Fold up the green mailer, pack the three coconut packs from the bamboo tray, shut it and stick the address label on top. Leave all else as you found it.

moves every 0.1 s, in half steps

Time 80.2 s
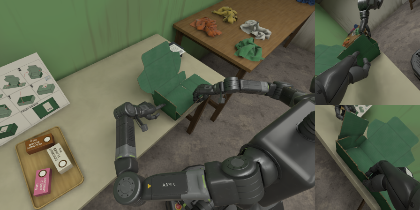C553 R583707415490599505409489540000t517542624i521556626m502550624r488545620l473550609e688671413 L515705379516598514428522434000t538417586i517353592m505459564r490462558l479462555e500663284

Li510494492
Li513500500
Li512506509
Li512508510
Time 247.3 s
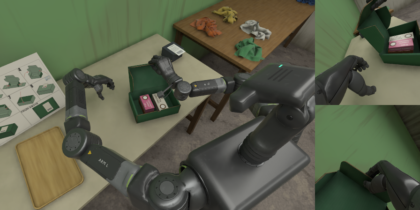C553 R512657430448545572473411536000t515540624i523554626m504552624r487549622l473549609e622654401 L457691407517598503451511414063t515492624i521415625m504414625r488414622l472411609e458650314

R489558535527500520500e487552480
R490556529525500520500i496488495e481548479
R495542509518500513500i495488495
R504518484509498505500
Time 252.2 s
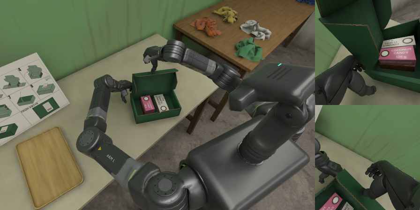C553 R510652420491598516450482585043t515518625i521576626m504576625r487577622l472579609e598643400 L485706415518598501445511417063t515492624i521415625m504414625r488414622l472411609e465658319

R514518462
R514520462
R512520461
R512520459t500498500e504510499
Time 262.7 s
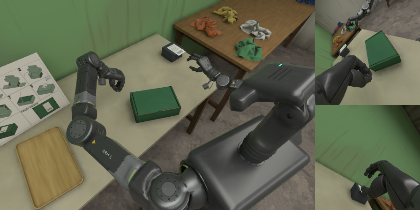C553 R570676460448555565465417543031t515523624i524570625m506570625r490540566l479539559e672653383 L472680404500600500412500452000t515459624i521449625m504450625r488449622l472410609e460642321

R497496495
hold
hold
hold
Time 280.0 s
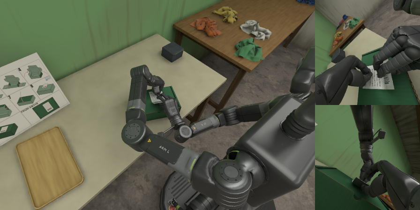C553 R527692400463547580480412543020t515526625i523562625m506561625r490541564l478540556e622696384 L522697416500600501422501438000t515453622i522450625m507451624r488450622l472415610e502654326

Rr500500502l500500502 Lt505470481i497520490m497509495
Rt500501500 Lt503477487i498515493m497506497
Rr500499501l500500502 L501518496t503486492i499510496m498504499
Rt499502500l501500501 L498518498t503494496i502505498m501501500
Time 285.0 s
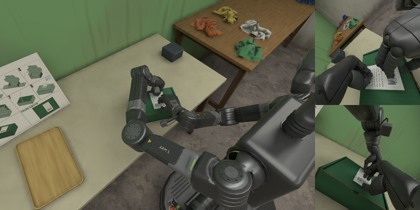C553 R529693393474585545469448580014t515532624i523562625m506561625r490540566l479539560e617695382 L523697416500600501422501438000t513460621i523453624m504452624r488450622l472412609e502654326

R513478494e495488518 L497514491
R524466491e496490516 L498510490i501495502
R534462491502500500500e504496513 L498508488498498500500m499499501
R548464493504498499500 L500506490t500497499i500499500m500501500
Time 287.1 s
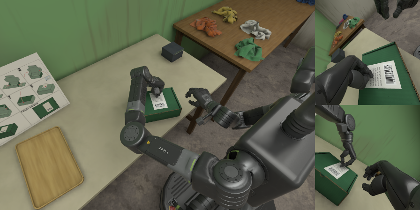C553 R562677393474582551463443573014t515532624i523562625m506561625r490540566l479539560e636702381 L522697414500600501422500437000t514451618i524457623m503451624r488450622l472414610e501654324

L501504496t497509503i498493503m500500501l500499500
L505504482i499496502
L509504465t497507502
L513506453i501498501
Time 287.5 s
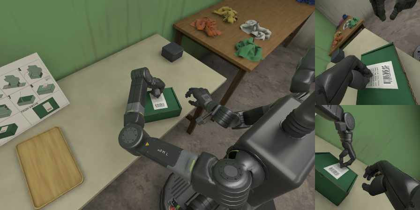C553 R562677393474582551463443573014t515532624i523562625m506561625r490540566l479539560e636702381 L523697411500600501422500437000t513455619i522452625m503452625r488450622l472413609e499655321

L513504451
L515504452
L515504454
L518504458
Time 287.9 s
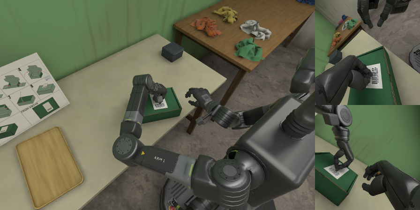C553 R562677393474582551463443573014t515532624i523562625m506561625r490540566l479539560e636702381 L526697401500600501422500437000t513457619i523451625m503452625r488450622l472413610e496657313

L521502465
L527502482
L532502503
L523502522i500499500
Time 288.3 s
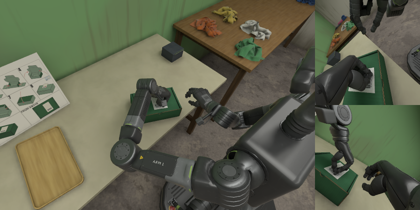C553 R562677393474582551463443573014t515532624i523562625m506561625r490540566l479539560e636702381 L531698398500600501422500437000t512458619i523451625m503452625r488450622l472413610e495658310

L507502535m500498501
L494502542
L488500543
L485502544i500498501
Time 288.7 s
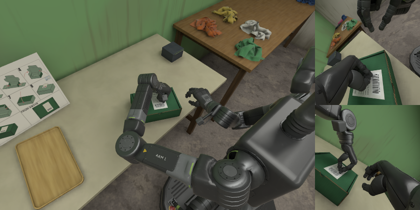C553 R562677393474582551463443573014t515532624i523562625m506561625r490540566l479539560e636702381 L531697406500600500422500437000t512459620i522453625m504453624r488450622l472413610e498657318

L487502545t498503500
L484502540m499497502
L481502534
L471502518
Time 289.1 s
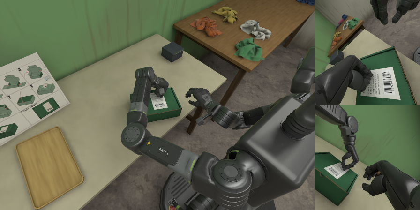C553 R562677393474582551463443573014t515532624i523562625m506561625r490540566l479539560e636702381 L527697414500600500422500437000t512460619i522452625m503453624r488450622l472413610e502656325

L462502500
L455504487t499502501
L456504481t499498499i499502499m500499500
L472504474t501482492i498510495m501503498
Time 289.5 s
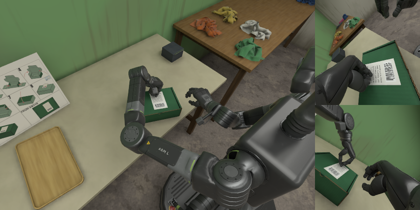C553 R562677393474582551463443573014t515532624i523562625m506561625r490540566l479539560e636702381 L519697413500600501422500437000t512461619i522452625m503451625r488450622l472413610e501655324

L489504466t503469483i498517491m501508496l501501500
L504502460t503473485i498513493
L511504453t503483491i500505497m501507497
L513506451t502493496i501498501m503506497
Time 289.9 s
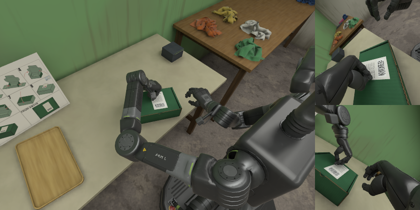C553 R562677393474582551463443573014t515532624i523562625m506561625r490540566l479539560e636702381 L519697406500600501422500437000t510452617i520462620m501448626r488450622l473414610e497657316

L515506452t501502500i501493503m503504498l500499500
L515504452t500509503i501490504m502502499
L515504454
L511502467m500502500l500499500
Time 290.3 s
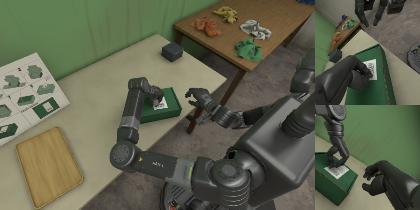C553 R562677393474582551463443573014t515532624i523562625m506561625r490540566l479539560e636702381 L522697396500600501422500437000t510457618i522453624m503449625r488450622l473413610e494659307

hold
Lt501491497i499506498m500504499
Lt502476489i498514494m501508496
Rt500498500i500501500m500502500 Lt503471484i497518491m501510494l500501500
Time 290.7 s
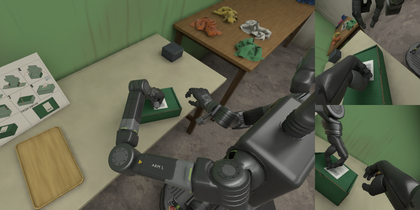C553 R562677393474582551463443573014t515532624i523562625m506561625r490540566l479539560e636702381 L522697394500600500422500437000t510456618i519454624m503451625r488450622l473412609e494659306

Rt500493500i500507500m500507500 L498480498t503480489i501508496m501504497r499495500
Rt500488500i500512500m500513500 L496456497t502506500i503490502m502487502r499487501l500504500
Rt500486500i500514500m500514500 L485442492t498531504i503466506m502479500r499478501l499503500
L470440483t497537505i502466506m500482500r500479500l500505500
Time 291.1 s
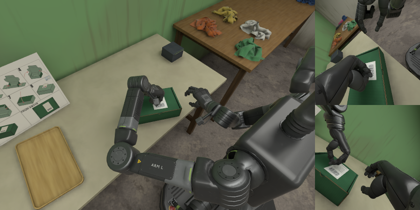C553 R562677393474582551463443573037t515521624i523573626m507574626r490540566l479539560e636702381 L520690393500600500422500437005t509461618i522447625m503437627r487436623l472416610e492656305

R502498498 L454444473t502527503i500480501m501486499r501488499l500504500
L440444467t503510501i499489499m501493499r501493499
L433446464t504502502
L435448464t503499502
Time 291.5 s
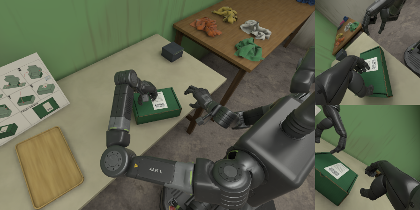C553 R562677393474582551463443573047t515516624i523578625m507578625r490540566l479539560e636702381 L508678387500600501422500437049t511487622i522423626m503423625r488422622l472420610e489650300

L459464476m500499500
L485484492t502498501
hold
hold
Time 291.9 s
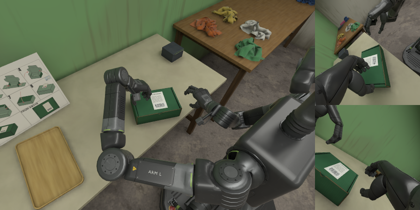C553 R562677393474582551463443573047t515516624i523578625m507578625r490540566l479539560e636702381 L502674384500600500422500437049t513485624i522422626m503422625r488422622l472420610e488648298

Lt501499500
Li499501500
Lt501499501
R504498499
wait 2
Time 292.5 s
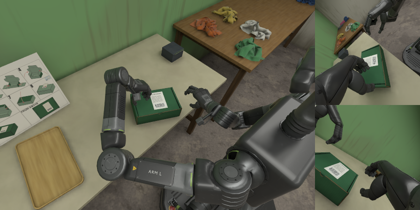C553 R562677392474582551463443573047t515516624i523578625m507578625r490540566l479539560e636702381 L502674384500600500422500437047t514484625i521423626m503422625r488422622l472420610e488648298

hold
hold
hold
hold
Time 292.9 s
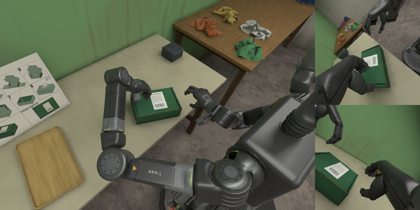C553 R562677392474582551463443573047t515516624i523578625m507578625r490540566l479539560e636702381 L502674384500600500422500437047t514484625i521423626m503422625r488422622l472420610e488648298

hold
hold
hold
hold
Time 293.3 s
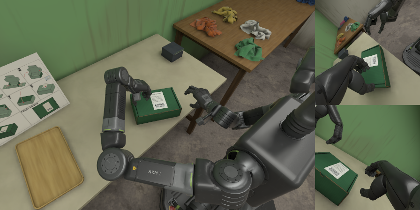C553 R562677392474582551463443573047t515516624i523578625m507578625r490540566l479539560e636702381 L502674384500600500422500437047t514484625i521423626m503422625r488422622l472420610e488648298

done
